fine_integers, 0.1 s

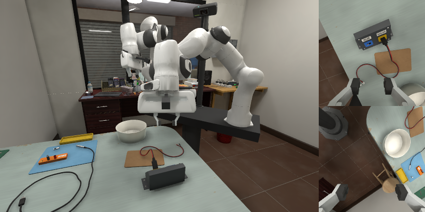R 530 -181 292, 11 21 -97, 94 29 16, 80. L 755 173 164, 24 17 -96, 50 -87 -3, 40. Camera 1158 407 373, -80 -52 -30, -55 84 0
53038,-18136,29199,-18151,-24921,-3593,8000,75534,17315,16427,-29120,-7665,-4227,4001

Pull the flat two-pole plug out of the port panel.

53033,-18111,29203,-18139,-24918,-3582,8000,78674,16369,14119,-28289,-9775,-4465,4001
